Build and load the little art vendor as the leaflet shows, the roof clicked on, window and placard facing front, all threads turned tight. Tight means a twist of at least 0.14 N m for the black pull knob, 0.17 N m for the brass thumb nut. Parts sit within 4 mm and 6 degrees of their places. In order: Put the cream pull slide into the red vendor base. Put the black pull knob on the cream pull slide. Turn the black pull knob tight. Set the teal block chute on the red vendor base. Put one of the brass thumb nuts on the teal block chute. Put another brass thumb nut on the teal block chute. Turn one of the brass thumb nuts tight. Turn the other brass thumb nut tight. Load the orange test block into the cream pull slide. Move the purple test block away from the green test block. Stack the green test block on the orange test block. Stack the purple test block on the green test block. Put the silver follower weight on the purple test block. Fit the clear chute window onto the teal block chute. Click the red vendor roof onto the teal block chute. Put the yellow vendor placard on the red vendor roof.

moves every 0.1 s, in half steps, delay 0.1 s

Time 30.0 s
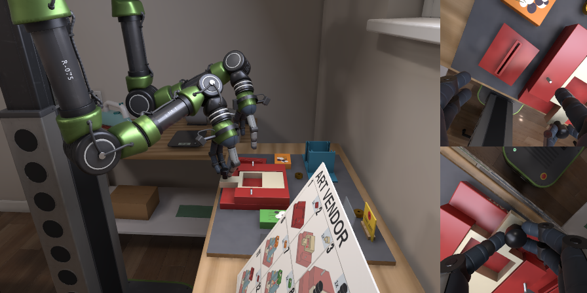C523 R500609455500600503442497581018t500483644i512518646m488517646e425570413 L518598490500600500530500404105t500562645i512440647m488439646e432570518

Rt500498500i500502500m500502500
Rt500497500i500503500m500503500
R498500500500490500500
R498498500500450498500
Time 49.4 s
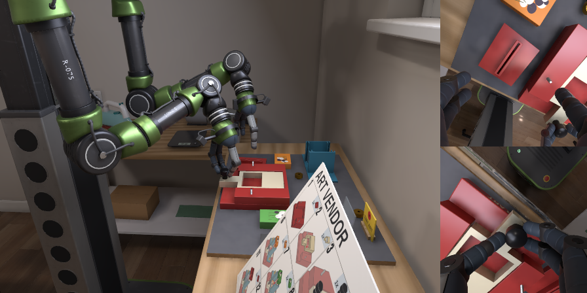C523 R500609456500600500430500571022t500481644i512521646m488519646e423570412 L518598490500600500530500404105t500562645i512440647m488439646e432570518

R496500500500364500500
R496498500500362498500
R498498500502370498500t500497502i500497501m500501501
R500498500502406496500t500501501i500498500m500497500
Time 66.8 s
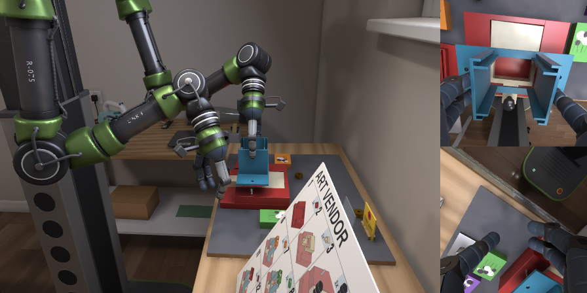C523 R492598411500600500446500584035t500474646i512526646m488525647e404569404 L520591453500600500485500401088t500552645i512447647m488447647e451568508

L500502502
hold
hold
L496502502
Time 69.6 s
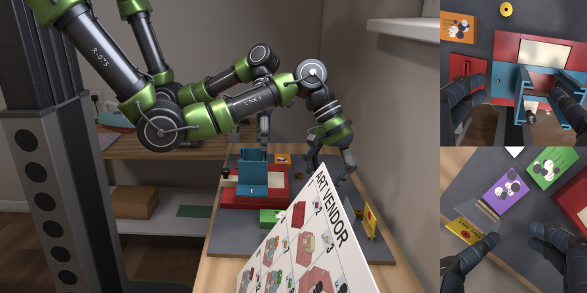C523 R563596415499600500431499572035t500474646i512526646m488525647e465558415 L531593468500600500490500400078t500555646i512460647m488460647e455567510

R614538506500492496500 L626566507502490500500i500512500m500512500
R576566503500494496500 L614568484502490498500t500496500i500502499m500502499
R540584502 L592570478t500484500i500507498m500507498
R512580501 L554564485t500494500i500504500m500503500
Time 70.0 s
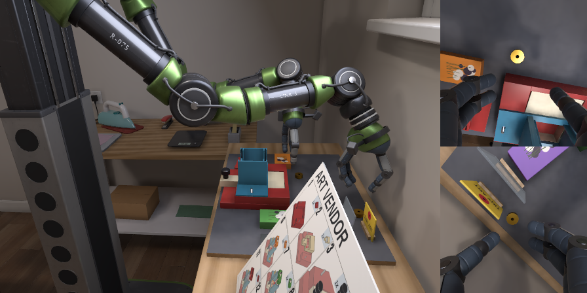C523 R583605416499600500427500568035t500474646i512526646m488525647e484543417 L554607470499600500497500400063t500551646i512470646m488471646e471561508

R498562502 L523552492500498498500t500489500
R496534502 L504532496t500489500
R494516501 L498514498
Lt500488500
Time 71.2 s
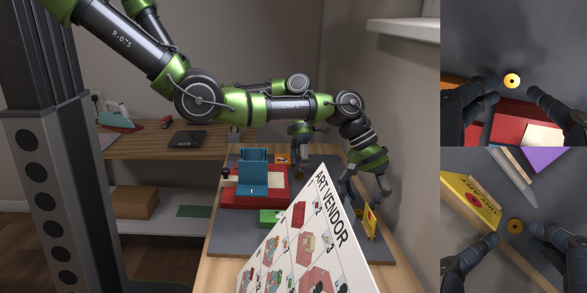C523 R583614416500600500427500568035t500474646i512526646m488525647e485542417 L557614469499600500498500400035t500527645i512475647m488474646e474560507

hold
R496514498 L498514500
R496528500 L496528502
R496540500500500502500 L496542502
R498540500 L496540502
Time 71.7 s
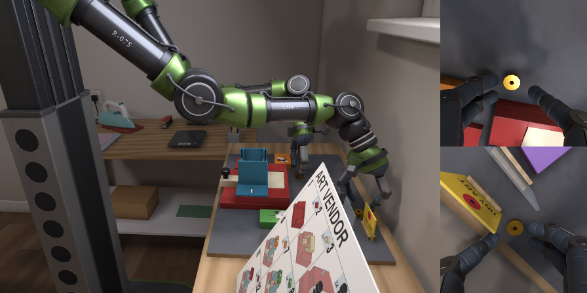C523 R583617416500600500427500568035t500474646i512526646m488525647e486541417 L557617469499600500498500400036t500527645i512474647m488474647e474560507

R498526500 L498528502
R496512500 L498512502498500498500
L498502500
Rt500504500i500496500m500496500 Lt500496500i500504500m500504500
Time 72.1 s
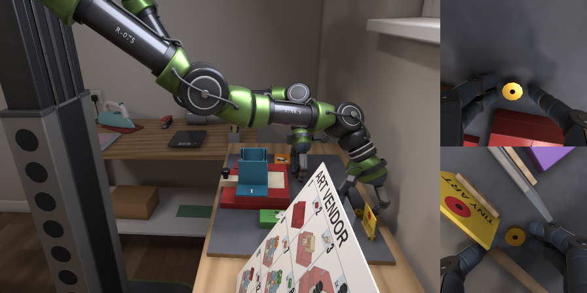C523 R583622416499600500427499568035t500474646i512526646m488525647e488539418 L557622469500600500498500400036t500527645i512474647m488474647e473560508

Rt500505500i500490500m500495500 Lt500492500i500507500m500507500
Rt500505500m500495500 Lt500496499i500504499m500503499
Rt500505500i500495500m500495500 Lt500498500i500503500m500503500
Rt500505500i500497500m500495500 Lt500495500i500505500m500505500
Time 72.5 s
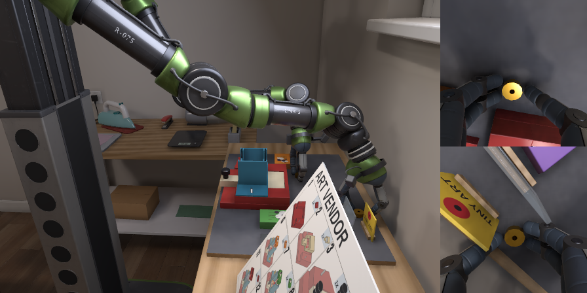C523 R583622416499600500427500568024t500479646i512518646m488521647e488539418 L557622469500600500498500400026t500522645i512479646m488479646e473560508

Rt500501500i500499500m500499500 Lt500496500i500504500m500504500
Rt500506498i500495499m500496499 Lt500496500i500505500m500505500
Rt500510496i500490497m500493497 Lt500496499i500504499m500503499
Rt500507497i500493498m500495498 Lt500492497i500507498m500506498
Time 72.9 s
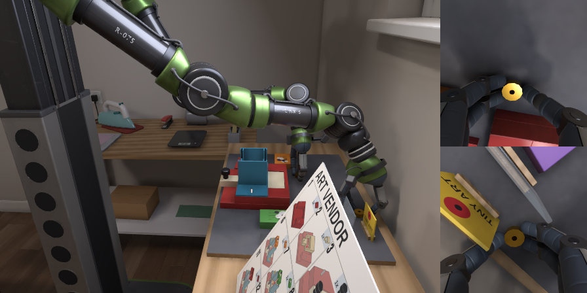C523 R583622416499600500427500568018t500482645i512517647m488517646e488539418 L557622469500600500498500400019t500518645i512482647m488483646e473560508

Rt500506497i500492497 Li500506498
Rt500507497i500492497m500496499 Lt500492497i500507497m500505498
Lt500492497i500507497m500506498
Rt500508498i500491497m500495499 Li500508497m500507498
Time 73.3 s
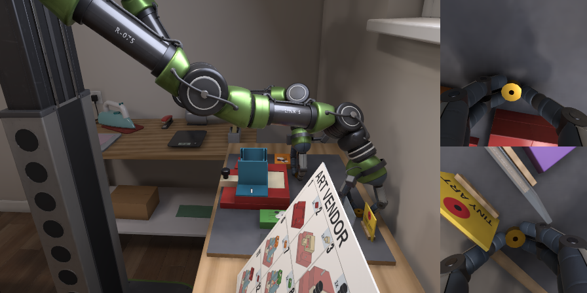C523 R583622416499600500427500568016t500483644i512516646m488516646e488539418 L557622469500600500498500400016t500516644i512483646m488484646e473560508

Lt500492497
hold
hold
R496482500 L498486500
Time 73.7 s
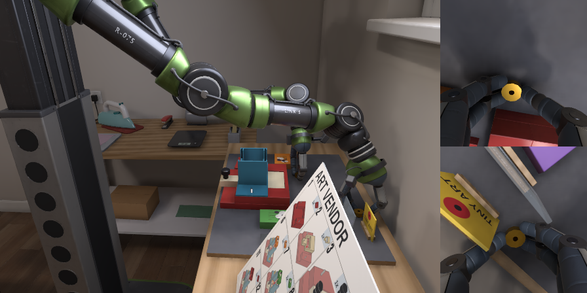C523 R583622416499600500427500568015t500483645i512516646m488515646e488539418 L557622469500600500498500400015t500516644i512484646m488484646e473560508

R496462500 L498468500
R492430499 L498440500
R484404503500496500500 L496416500
R465392507500490500500 L496398500
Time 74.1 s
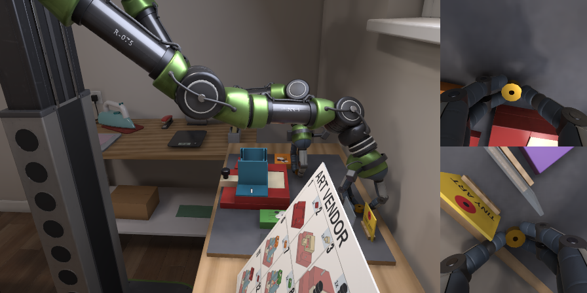C523 R583617416499600500427500568015t500483645i512516646m488515646e486542417 L557617469500600500498500400015t500516644i512484646m488484646e473561508

R438396515500482500500t500509497i500490497m500494498 L496390500
R404420524502472500500t500510496i500489496m500493497 L498390500
R377444531500462500500t500511496i500488496m500492497 L498394500t500491497
R356472535500456502500 L498414500t500492498
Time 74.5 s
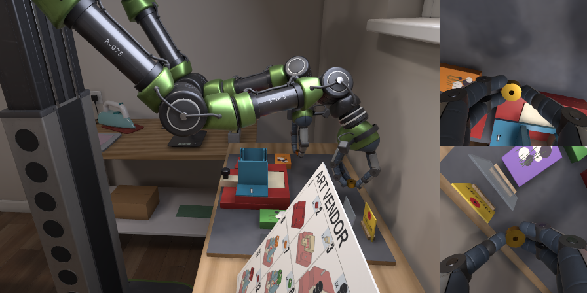C523 R574599418500600500421500562015t500484645i512515646m488515646e474552417 L557599469501600500498500400015t500516644i512484646m488484646e474560507

R350488537500452502500 L500440500502502498500
R346498537500452502500 L508470501503512488500
R346500539500452502500 L520488502506524474500
R346502539500452502500 L534498501512544457500
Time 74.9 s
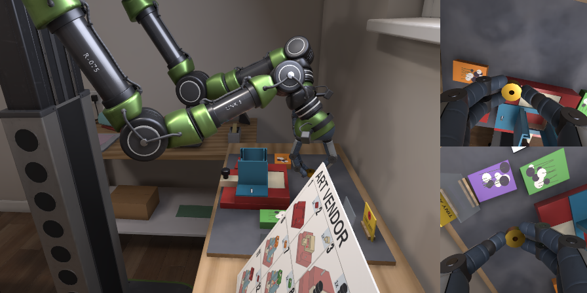C523 R550595424500600500408500538015t500484645i512515646m488515646e451564415 L557587469502600500496500400015t500516645i512484646m488484646e477558507

R352506537500454502500 L544496498515558443500i500507498m500506498
R371522533502460502500 L549490492520570434500t500493497
R397540525502468502500 L545484486520574432500
R436552516502480502500 L540478479524576434500
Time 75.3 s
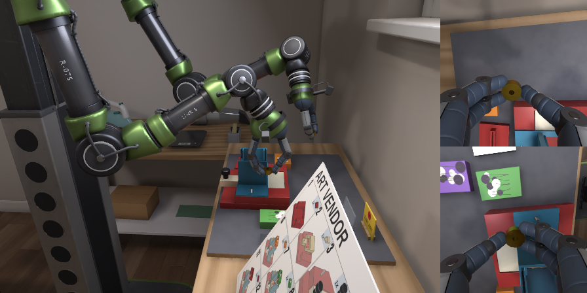C523 R522597431500600500400500510015t500484645i512515646m488515646e424570410 L566586468538593502464517408015t500516645i512484646m488484646e473560506

R469550507 L534472475524576436500
R492534503 L525468468528578438500
L515466463528580438500
R498504500t500510497i500489496m500494498 L502464458531580441500
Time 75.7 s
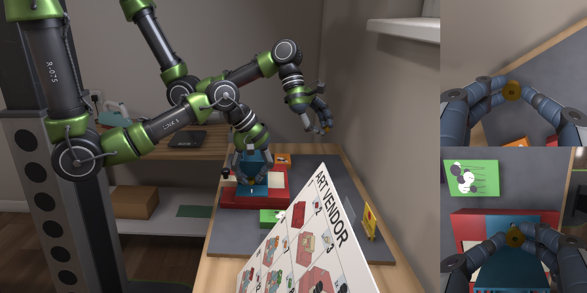C523 R517605433499600500400499503015t500484645i512515646m488515646e419570408 L573582464565575492441544432015t500516645i512484646m488484646e469562506

L492464455531580443500
L482466452535580445500
L472472451535582447500
Rt500509497i500490496 L464478453539582449500
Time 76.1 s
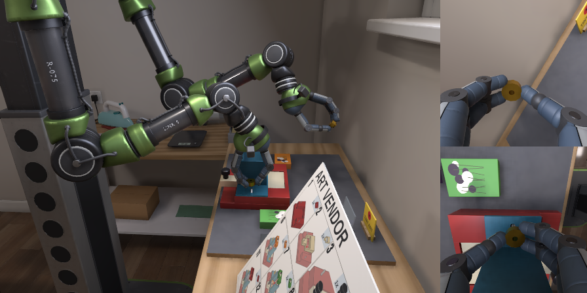C523 R516605433499600500400499503015t500483645i512515646m488515646e419570408 L573576456579553469439575473015t500516645i512484646m488484646e464564506

Rt500508497m500495498 L456482454540582453500
Ri500491496 L448488457542582454500t500491497i500508498m500507498
Rt500507497m500496498 L439494462544582456500t500490496i500509497m500508497
L433502468544582458500t500491497i500508497m500507498
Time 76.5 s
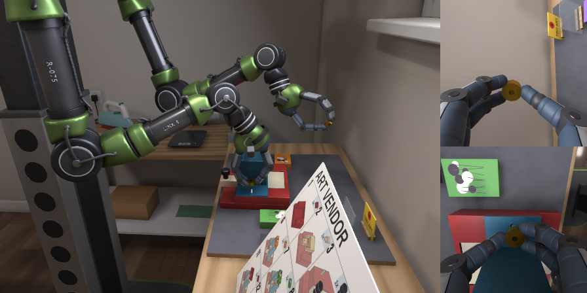C523 R517605433499600500400499503015t500483645i512515646m488515646e419570408 L566572448570542442462590519015t500516645i512484646m488484646e459566507

Rt500509496i500490496m500495498 L426508475548582460500
Rt500511496i500489496m500493498 L423516485550582462500t500493498m500506498
Rt500512496i500488496 L424520493551582464500t500491497m500507497
Rm500492498 L423526505553582467500t500490496i500509497m500508497
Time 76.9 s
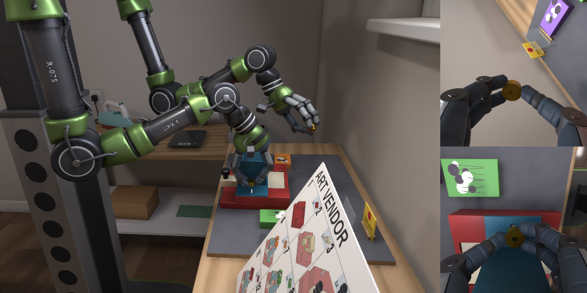C523 R516605433499600500400499503015t500483645i512515646m488515645e419570408 L554574443548546425502585553015t500516645i512484646m488485646e454567508

Ri500488495 L425528513555582469500t500488496m500509497
L425532528557580469500t500488495m500508497
L430532538559580471500t500490496
L435532548561580473500t500492497i500508497m500506498
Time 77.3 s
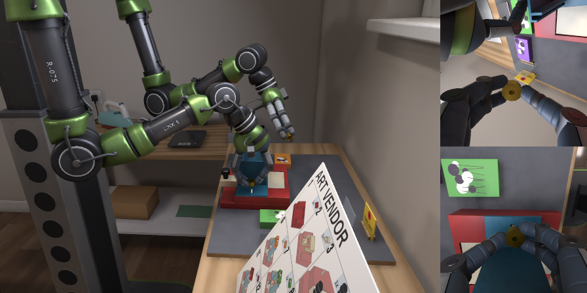C523 R517605433499600500400499503014t500483645i512515646m488514646e419570408 L540579444521564426547560565014t500516645i512484646m488485646e450568509

Rt500510496i500489496m500494497 L441530557564578476500i500507497
L448526568566576478500t500493498i500507498
Ri500490496 L453522576568576480500
Ri500489496m500494498 L460514585568574482500
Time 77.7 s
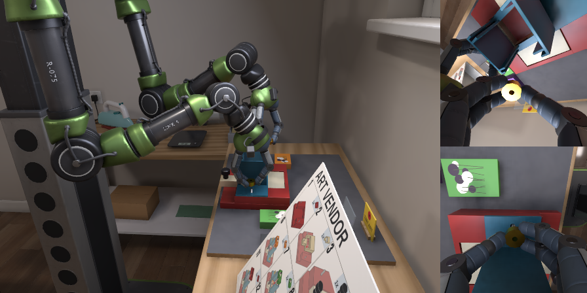C523 R517605433499600500400499503014t500483645i512515646m488514645e419570408 L530585454503586449582527551015t500516645i512484646m488485646e445569511

Rt500511496i500488496m500493498 L468508588568572484500
Ri500488495 L477500578559560487500
Rm500492497 L485498561549546490500m500505498
Rt500512496 L491512537531528495500t500493498i500506498
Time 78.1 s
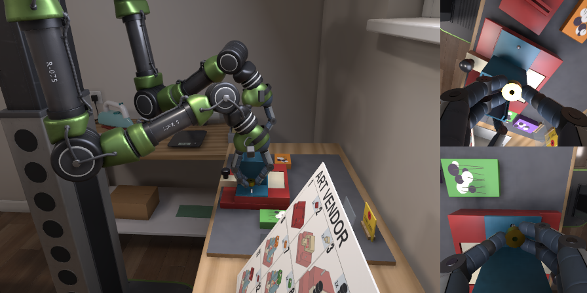C523 R516605433499600500400499503014t500483645i512515646m488515645e419570408 L524587469498599487598504518015t500516645i512484646m488485646e441570513

L494534518
L497566506t500494498
L498586502m500504499
L498584500i500505498
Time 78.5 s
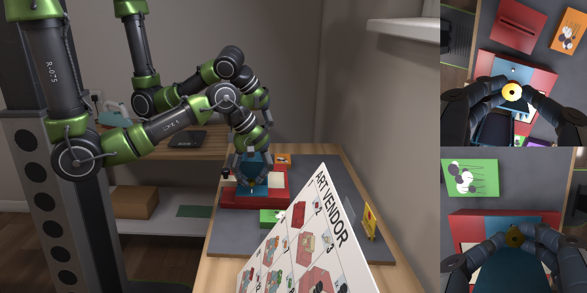C523 R517605433499600500400499503014t500483645i512515646m488514645e419570408 L523594475499600501600500506015t500517645i512484646m488485646e436570516

Rt500511496i500489496m500494498 L496566500i500506498
L496538500t500493497m500505498
hold
hold
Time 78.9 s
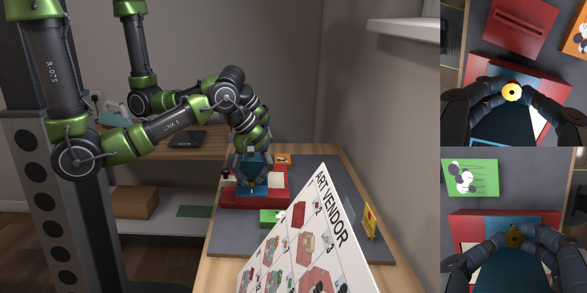C523 R517605433499600500400499503014t500483645i512515646m488514645e419570408 L523605474499600500600501506015t500516645i512484646m488484646e434570517

Lt500492497i500508497m500506498
Rt500510496 Lt500491497i500509497m500507498
Lt500490496m500508497
Li500510496
hold
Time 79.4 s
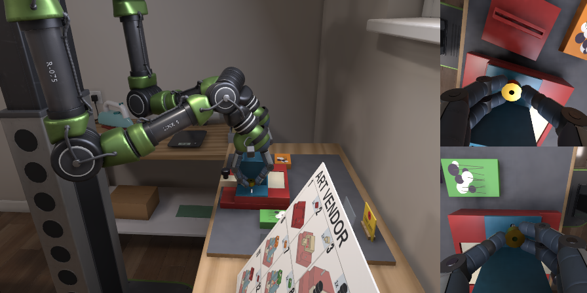C523 R517605433499600500400499503014t500483645i512515646m488515645e419570408 L523605474500600500600500506015t500516645i512484646m488485646e434570517

R500500502
Rt500511496
hold
hold
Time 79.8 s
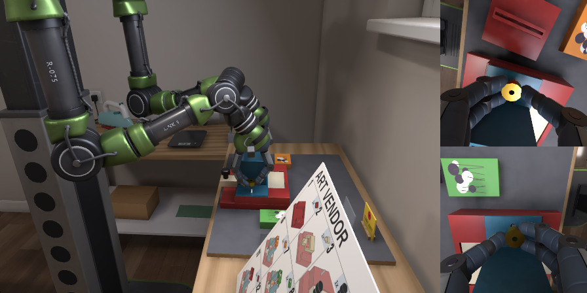C523 R517605433499600500400499503014t500483645i512515646m488515645e419570408 L523605474500600500600500506014t500516644i512485646m488485646e434570517

R498504498 L502504500500500502500
R500508498498500502500 L504508500499502506500
R500512498 L502512500
R500514498 L500514500
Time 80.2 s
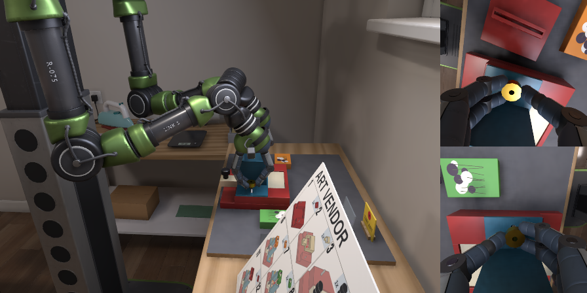C523 R517607433498600499400498503014t500483645i512515646m488515645e420570408 L523607474497600500600503505014t500516644i512485646m488485646e435570516

R498516500 L500514500
R498514500 L498514500
R498510500 L498512502
hold
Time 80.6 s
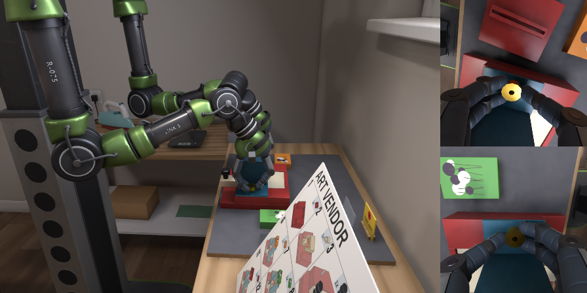C523 R517609432498600499400498503014t500483645i512515646m488515645e419570408 L523609474497600500600503505014t500516644i512484646m488485646e435570517

hold
R498500500500524500500 L500500500500524500500t500488496i500511496m500510497
R498500500500546500500 L500500498500546500500
R498500500500544500500 L500500498500544500500
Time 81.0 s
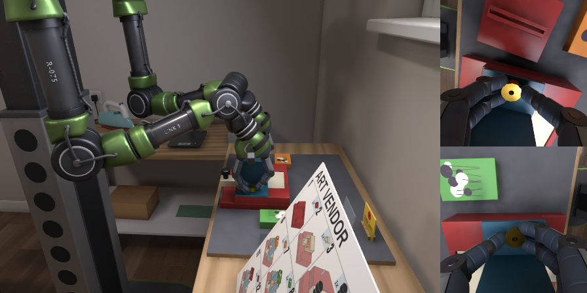C523 R517609432498600500401498515015t500483645i512515646m488515645e420570409 L523609474497600501600503494014t500515644i512484646m488485646e434570517

R498500500500526500500
hold
Lt500490496
hold
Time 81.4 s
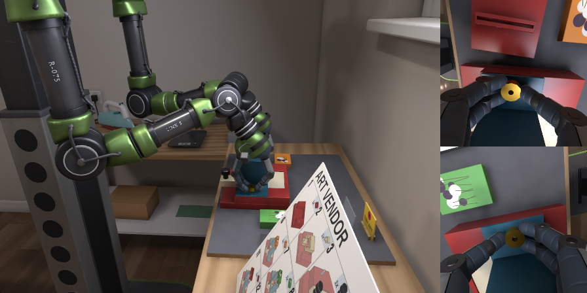C523 R517609432498600500403498526015t500483645i512515646m488515645e421570409 L523609474497600501598503483014t500515644i512484646m488484646e434570517

Rt500508497i500491496m500495498 Lt500493498i500508498m500507498
R498500500500502500500t500503499i500497499m500498499 L498500500500502500500t500498499i500503499m500502499
R498500500500504500500t500499500i500501500m500501500 L498500500500504500500t500501500i500499500m500499500
Rt500498500i500502500m500502500 L498500500500506500500t500502500i500498500m500498500
R500500500500504500500t500497500i500503500m500504500 L498500500500506500500t500503500i500497500m500497500
Rt500496500i500504500m500504500 L498500500500502500500t500504500i500496500m500496500
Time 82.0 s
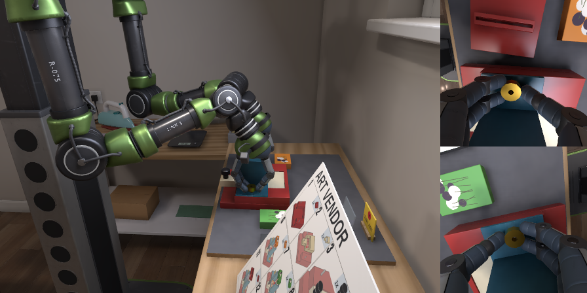C523 R517610432497600500404498527019t500481645i512517646m488516645e421570409 L523609474497600501598503480018t500517645i512482647m488482646e434570517

R500498500504498498500i500504500m500504500 L498500502496492498500m500496500
R498496500514482497500m500502500 L496498504487462493500
R496496498524468496500i500503500m500502500 L493496505475430490500t500502500
R496496498531458493500t500499500m500502501 L494494503467406489500t500503501i500499500
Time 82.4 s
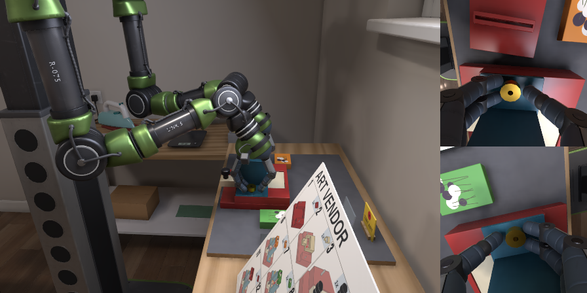C523 R517609432498600504403497523026t500478645i512520646m488520645e419570408 L523610475499600497600501491025t500521645i512478647m488478646e431570519

R496496498533456491500t500503500i500497500m500498501 L494494503465402491500t500498501i500504500m500503500
R500494498525466492500t500504500 L496496502474426496500t500497501i500505500m500504500
R500496498515486493500m500496500 L498498502486466499500t500496500
R498498500506530497500i500499500m500498500 L502500500496524500500t500496499i500503499
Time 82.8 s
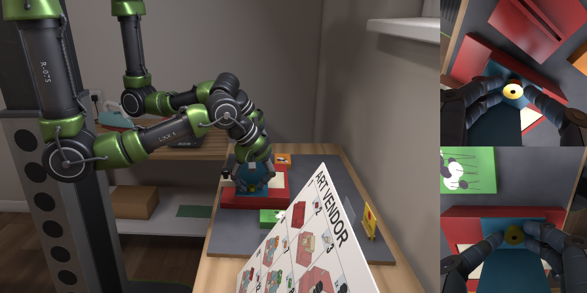C523 R517609432499598520400499501023t500479645i512520646m488520646e416570408 L523609475509598481592499538023t500520646i512480647m488480646e428570521

R494500499502574498500t500511496i500492497m500492497 L502500500498572500500t500490496i500507497m500506498
R494498501500604500500t500519492i500485495m500485495 L502498500500602500500t500491497i500506498
R494498501498608498500t500520491i500484494m500485494 L502496498498606498500t500496498i500503499m500502499
R496496500498576498500t500513494i500491497m500492497 L502496498498576498500t500499500i500500501m500499500
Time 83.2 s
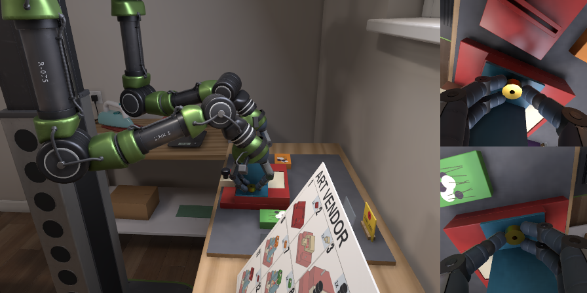C523 R517609432508597521408499540014t500483644i512516645m488513645e413570407 L523609475500597478600501503016t500517645i512483646m488484645e428570520

R498496500500532498500t500502499i500501500m500502500 L500496500498532498500t500502501i500498501m500497501
R500498500500474500500t500494501i500506501m500509501 L496498502500474500500t500504501i500498500m500496501
R500498500500430500500t500492502i500507502m500509502 L494498501500428500500t500505500i500497499m500496500
R500498500500402500500t500492501i500507501m500509501 L494500501500402500500t500504500
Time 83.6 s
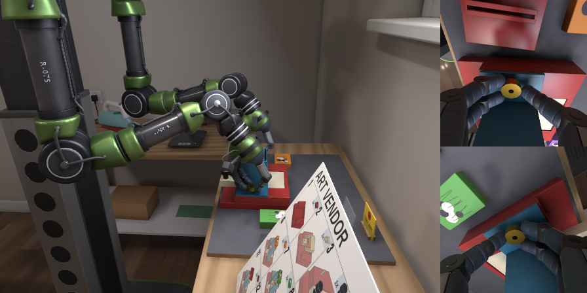C523 R517609432513597519417500556018t500482644i512518646m488516645e414570407 L523609475496597477599500484021t500519645i512481647m488481646e428570519

R502498500500398498500t500502501i500498501m500498501 L496498500500398498500t500498500i500502500m500503500
R504498500500424498500t500508498i500494499m500495499 L498498500500424498500t500492498i500506499m500506499
R502498500500464498500t500503500i500496500m500497500 L500498500500464498500t500498500i500502500m500502500
R498498500500522500500t500505499i500495499m500496499 L500500500500522500500t500495498i500503499m500503499
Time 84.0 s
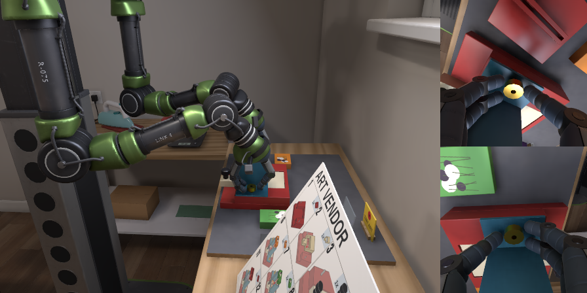C523 R517609432501597522400500504024t500480645i512520647m488520646e415570408 L523609475508597479593500538021t500520645i512481646m488481646e427570521

R494498499500572500500t500512495i500489496m500490497 L500498500500572500500t500487495i500508497m500508497
R492498501500602500500t500518492i500484494m500486495 L500498500500602500500t500483493i500513496m500512496
R494498499500608498500t500513495i500489496m500491497 L502498498500608498500t500487495i500509497m500508497
R496498500498576498500t500504499i500498500m500499500 L502496498500576498500t500497499i500502499m500501500
